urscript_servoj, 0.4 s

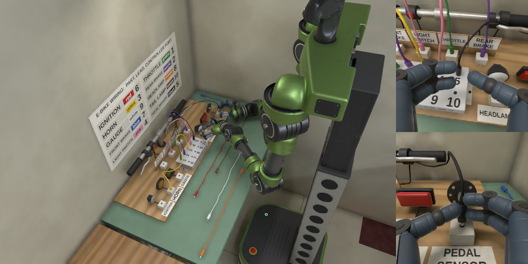R joints 38 2 60 90 -76 -29, 571 -360 56, 100 -1 -7, -1 -100 9, 2, tips 0 -9 128, 12 10 131, -12 11 131. L joints -45 0 88 -18 -21 124, 557 -98 119, 90 9 -43, 7 -100 -6, 13, tips 0 15 130, 12 -14 131, -12 -14 131. Torso joints 716. Base. Camera -37 996 1390, 34 -61 -72, -90 -43 -7
servoj([0.6592, 0.0373, 1.0482, 1.5748, -1.3199, -0.4992]) # right
rq_move(250) # right
set_thumb([0.000, -0.009, 0.128]) # right
set_index([0.012, 0.010, 0.131]) # right
set_middle([-0.012, 0.011, 0.131]) # right
servoj([-0.7807, 0.0048, 1.5280, -0.3138, -0.3583, 2.1602]) # left
rq_move(229) # left
set_thumb([0.000, 0.015, 0.130]) # left
set_index([0.012, -0.014, 0.131]) # left
set_middle([-0.012, -0.014, 0.131]) # left
set_torso([0.716])
set_base([0.000, 0.000, 0.0000])

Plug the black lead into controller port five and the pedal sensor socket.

servoj([0.6579, 0.0474, 1.0198, 1.5805, -1.3186, -0.5190]) # right
rq_move(255) # right
set_thumb([0.000, 0.002, 0.121]) # right
set_index([0.012, -0.002, 0.123]) # right
set_middle([-0.012, -0.002, 0.122]) # right
servoj([-0.7805, 0.0057, 1.5267, -0.3135, -0.3582, 2.1599]) # left
set_thumb([0.000, 0.016, 0.130]) # left
set_base([0.000, 0.000, 0.0001])
